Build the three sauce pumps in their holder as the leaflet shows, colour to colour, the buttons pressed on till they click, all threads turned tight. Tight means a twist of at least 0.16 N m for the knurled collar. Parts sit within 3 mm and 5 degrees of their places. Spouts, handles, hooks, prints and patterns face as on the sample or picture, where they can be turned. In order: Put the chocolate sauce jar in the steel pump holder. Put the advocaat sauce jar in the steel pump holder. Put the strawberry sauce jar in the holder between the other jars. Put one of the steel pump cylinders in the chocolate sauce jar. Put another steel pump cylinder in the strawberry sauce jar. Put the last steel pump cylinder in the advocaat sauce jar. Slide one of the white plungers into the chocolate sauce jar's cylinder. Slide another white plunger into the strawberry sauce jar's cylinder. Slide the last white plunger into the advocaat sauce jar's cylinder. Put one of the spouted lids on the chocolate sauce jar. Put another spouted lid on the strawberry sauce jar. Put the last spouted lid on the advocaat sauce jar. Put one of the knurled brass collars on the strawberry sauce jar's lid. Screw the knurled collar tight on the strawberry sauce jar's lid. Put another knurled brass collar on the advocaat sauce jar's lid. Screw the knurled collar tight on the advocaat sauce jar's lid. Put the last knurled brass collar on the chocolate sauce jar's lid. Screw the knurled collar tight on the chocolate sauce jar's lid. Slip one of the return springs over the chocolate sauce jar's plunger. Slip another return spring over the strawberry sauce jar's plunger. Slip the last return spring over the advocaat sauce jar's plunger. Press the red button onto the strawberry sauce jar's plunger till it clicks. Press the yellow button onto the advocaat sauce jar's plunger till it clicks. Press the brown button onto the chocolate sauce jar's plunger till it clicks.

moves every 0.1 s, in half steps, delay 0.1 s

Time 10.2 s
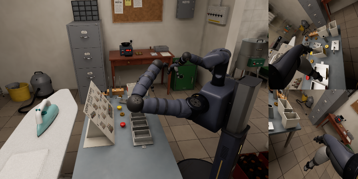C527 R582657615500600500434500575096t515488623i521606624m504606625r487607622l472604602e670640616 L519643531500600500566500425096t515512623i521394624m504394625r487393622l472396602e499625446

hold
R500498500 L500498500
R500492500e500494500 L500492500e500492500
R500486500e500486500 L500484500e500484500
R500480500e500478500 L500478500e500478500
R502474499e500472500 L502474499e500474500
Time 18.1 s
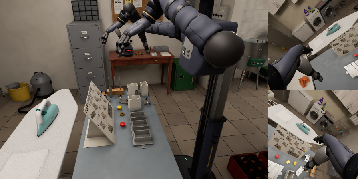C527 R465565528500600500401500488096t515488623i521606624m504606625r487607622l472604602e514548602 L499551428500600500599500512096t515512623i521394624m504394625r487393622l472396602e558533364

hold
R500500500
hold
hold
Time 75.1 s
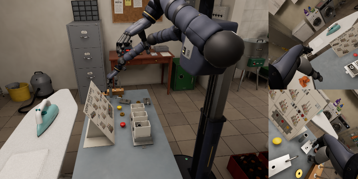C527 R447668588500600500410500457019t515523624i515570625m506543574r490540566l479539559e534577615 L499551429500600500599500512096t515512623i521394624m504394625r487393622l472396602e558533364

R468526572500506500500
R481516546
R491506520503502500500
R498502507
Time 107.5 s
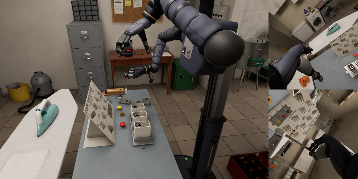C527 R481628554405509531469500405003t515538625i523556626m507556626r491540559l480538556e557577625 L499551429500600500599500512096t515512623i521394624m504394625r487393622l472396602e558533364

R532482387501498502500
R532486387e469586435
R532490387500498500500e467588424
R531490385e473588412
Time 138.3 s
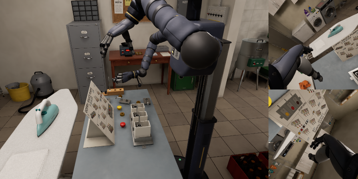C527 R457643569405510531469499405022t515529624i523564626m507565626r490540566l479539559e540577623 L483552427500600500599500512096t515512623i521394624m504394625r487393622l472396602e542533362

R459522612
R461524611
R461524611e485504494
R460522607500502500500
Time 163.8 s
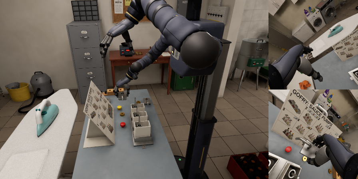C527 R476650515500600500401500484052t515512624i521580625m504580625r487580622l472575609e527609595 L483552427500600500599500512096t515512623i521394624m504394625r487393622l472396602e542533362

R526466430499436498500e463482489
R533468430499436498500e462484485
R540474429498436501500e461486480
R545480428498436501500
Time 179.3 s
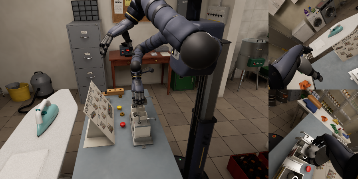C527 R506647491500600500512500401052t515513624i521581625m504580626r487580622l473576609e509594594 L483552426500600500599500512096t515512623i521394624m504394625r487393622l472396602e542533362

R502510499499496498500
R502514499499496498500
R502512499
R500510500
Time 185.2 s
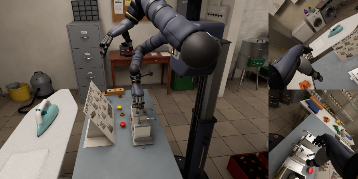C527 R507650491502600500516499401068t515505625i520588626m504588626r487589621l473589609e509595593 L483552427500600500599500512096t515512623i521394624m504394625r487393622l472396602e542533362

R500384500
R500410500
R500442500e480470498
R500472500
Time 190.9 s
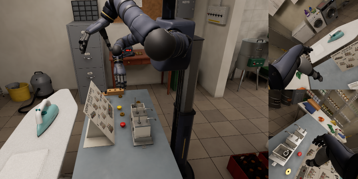C527 R479626508502600500522500402068t515505625i520588626m504588626r487589621l473589609e471584612 L459552442500600500599500517096t515512623i521394624m504394625r487393622l472396602e519533381

B500500534
R500500503 B500500524
L498498504 B500500514
L497498505
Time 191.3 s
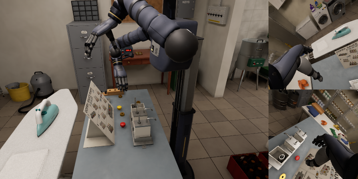C527 R480626500502600500531500405068t515505625i520588626m504588626r487589621l473589609e461584602 L467552432500600500596500526096t515512623i521394624m504394625r487393622l472396602e534533378

hold
hold
L500500500
hold
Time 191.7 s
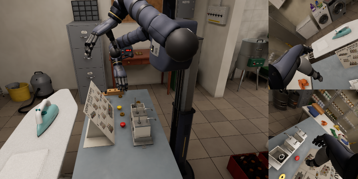C527 R480626500502600500531499405068t515505625i520588626m504588626r487589621l473589609e460584601 L466551433500600500596500527096t515512623i521394624m504394625r487393622l472396602e535533378

hold
hold
hold
hold
Re492482499
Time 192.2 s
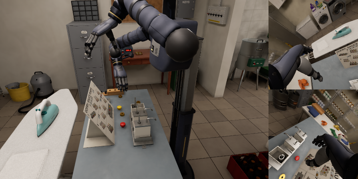C527 R480626500502600500531500405068t515505625i520588626m504588626r487589621l473589609e460584601 L466551433500600500596500527096t515512623i521394624m504394625r487393622l472396602e535533378

Re482460499
Re478448498
Re479446496
Re481446495
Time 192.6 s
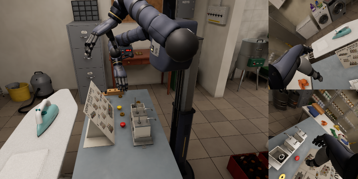C527 R480626500502600500531500405068t515505625i520588626m504588626r487589621l473589609e457577601 L466552433500600500596500527096t515512623i521394624m504394625r487393622l472396602e535533378

Re481446492
Re482448491
hold
hold
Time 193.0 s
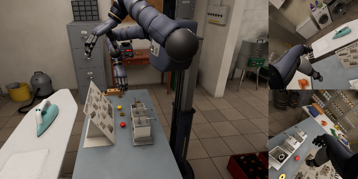C527 R480626500502600500531500405068t515505625i520588626m504588626r487589621l473589609e453565599 L466552433500600500596500527096t515512623i521394624m504394625r487393622l472396602e535533378

hold
hold
R500508516t500497500i501503500m500502500r500503500l499504499
R499520534
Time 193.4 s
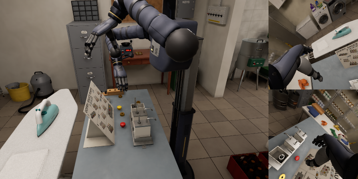C527 R480626500502600500531499405068t515505625i521588626m504589626r487589621l473589609e453564599 L466551433500600500596500527096t515512623i521394624m504394625r487393622l472396602e535533378

R496540559500502500500t500498500i500502500l500503499e532502559
R494556582500504500500
R491564597500506500500
R486566601500506500500
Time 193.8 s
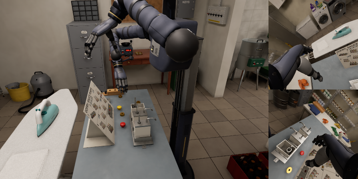C527 R479636515502600500529500404073t515503625i521591626m504590626r487591621l472593608e459565611 L466552433500600500596500527096t515512623i521394624m504394625r487393622l472396602e535533378

R478566600501504502500
R472562599501504502500
R462554600500506500500
R453546602500506500500
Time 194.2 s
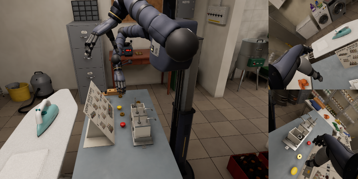C527 R474650537502600500525500403073t515503625i521591626m504590626r487591621l473593608e474565627 L467551433500600500596500527096t515512623i521394624m504394625r487393622l472396602e535533378

R446538602501506502500
R439532600500504503500
R431526596500504503500
R425522591501506502500e511494507
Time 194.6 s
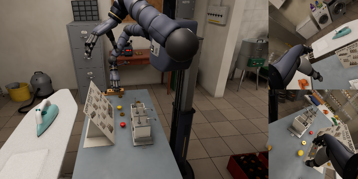C527 R462658559501600500521499402073t515503625i521591626m504590626r487591621l473593608e485562635 L467551433500600500596500527096t515512623i521394624m504394625r487393622l472396602e535533378

R416522581e491500495
R408526571500504500500
R414550556500504500500
R425574540501504502500
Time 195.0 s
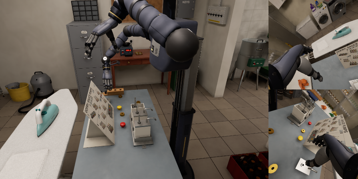C527 R443664576501600499517499401073t515503625i521591626m504590626r487591621l473593608e484563634 L467551433500600500596500527096t515512623i521394624m504394625r487393622l472396602e535533378

R440592525501504502500
R456596515
R473578509
R487550506
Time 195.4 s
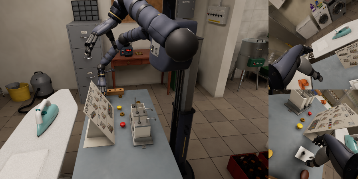C527 R431683581501600499515499401073t515503625i521591626m504590626r487591621l473593608e475576624 L466551433500600500596500527096t515512623i521394624m504394625r487393622l472396602e535533378

R495524504
hold
hold
hold
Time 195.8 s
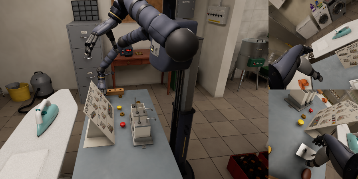C527 R430688582500600500515500401073t515503625i521591626m504590626r487591621l473593608e474582620 L467551433500600500596500527096t515512623i521394624m504394625r487393622l472396602e535533378

R497512500501502502500
R497524500
R499536498e506536482
R502540499
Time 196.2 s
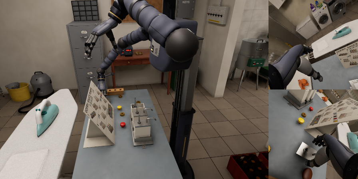C527 R430691582500600500514500401073t515503625i521591626m504590626r487591621l473593608e474584619 L466551433500600500596500527096t515512623i521394624m504394625r487393622l472396602e535533378

R503536500
R500528500
R500520500
R498512501e507516492
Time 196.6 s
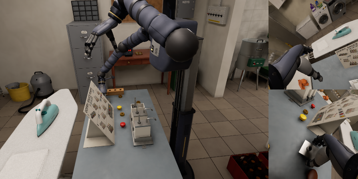C527 R430698582500600500514500401073t515503625i521591626m504590626r487591621l473593608e474591614 L466551433500600500596500527096t515512623i521394624m504394625r487393622l472396602e535533378

hold
hold
hold
Rt500508500i500492500m500492500r500491500l500492501
Rt500511500i500489500m500488500r500487500l500489501
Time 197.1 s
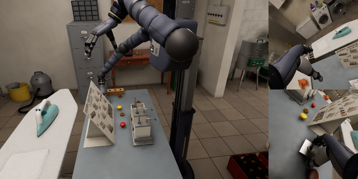C527 R430699582500600500514500401073t515503625i521591626m504590626r487591621l473593608e475593613 L467551433500600500596500527096t515512623i521394624m504394625r487393622l472396602e535533378

Rt500511500i500489500m500488500r500488500l500488501
Rt500510500m500498500r500495500l500495500
Rt500503500i500499500m500499500r500499500l500496500
Rt500515498i500494499m500496498r500499500
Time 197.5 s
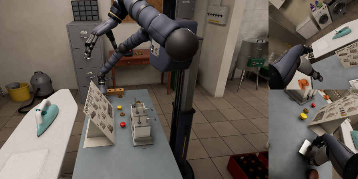C527 R430699582500600500514500401055t515511625i521580626m504580626r487580622l473580609e475593613 L466551433500600500596500527096t515512623i521394624m504394625r487393622l472396602e535533378

Rt501525496i500487498m500492498r500497500
Rt501528495i500485498m501491498r500496500
R502496499t501529494i500483498m501489498l500499500
R502492499t501529494r501496499l500497500
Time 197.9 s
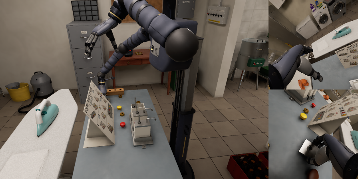C527 R430699582500600500514500401053t516513625i521580625m504580625r487580622l473578609e475593613 L466551433500600500596500527096t515512623i521394624m504394625r487393622l472396602e535533378

R503478500500494500500
R504456502500482500500
R514434502500466500500
R532418502500448500500
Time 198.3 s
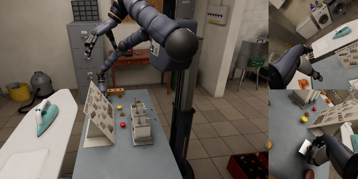C527 R431693582500600500523501403053t516513625i521580626m504580625r488580621l473575609e475590616 L466551433500600500596500527096t515512623i521394624m504394625r487393622l472396602e535533378

R550416501500438500500
R557422498500436500500e505446532
R561430489499434498500e503452523
R561438480499434498500e498464514
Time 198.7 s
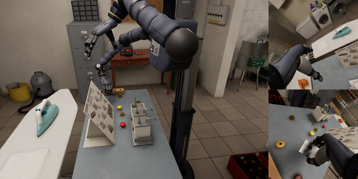C527 R441675582499600500564501423053t516513625i521580626m504580625r488580621l473575609e476578624 L466551433500600500596500527096t515512623i521394624m504394625r487393622l472396602e535533378

R560448470500434497500
R557454459502434499500
R551460451502434499500
R547466444499434498500t500530493
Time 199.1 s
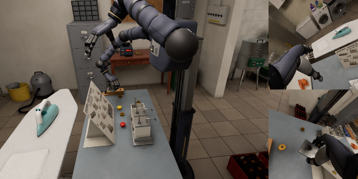C527 R454664575499600500593501463053t516513625i521580626m504580625r488580621l473575609e475572626 L466551433500600500596500527096t515512623i521394624m504394625r487393622l472396602e534533378

R545470441499434498500
R542472438502436499500e459506456
R541474436502436499500e455508447
R539476437500436500500e454510440
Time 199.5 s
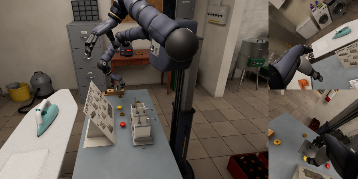C527 R463658562499600500599501512052t516513624i521580626m504580625r488580621l473575609e468573619 L466551433500600500596500527096t515512623i521394624m504394625r487393622l472396602e534533378

R542478438500436500500
R544476436500436500500
R547476437499434498500
R548476438500434497500
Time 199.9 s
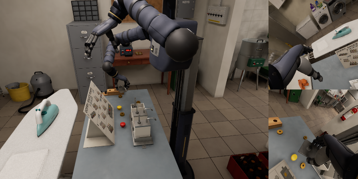C527 R472653548499600499582501558052t516513624i521580626m504580625r488580621l473575609e459576605 L466551433500600500596500527096t515512623i521394624m504394625r487393622l472396602e535533378

R551476439502436499500
R555474438500436500500e462496386
R559474437500436500500e464482370
R562474437500436500500t499529494e473472355
